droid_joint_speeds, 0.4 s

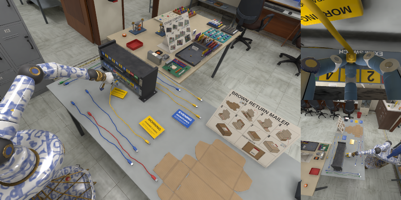R joints -65 74 -43 70 -98 -7 84, 664 447 84, 72 24 -65, -1 94 34, 6, tips 0 -13 145, 12 8 146, -5 3 145. Torso joints 588. Base. Camera 411 -432 944, 35 54 -77, 88 -46 8

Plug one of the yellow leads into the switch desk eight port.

[0.25, -0.13, 0.46, -0.04, 0.18, 0.31, -0.53, 1.00, 0.000, 0.000, 0.000, 0.000, 0.000, 0.000, 0.000, 0.000, 0.000, 0.000, 0.000, 0.000, 0.000]
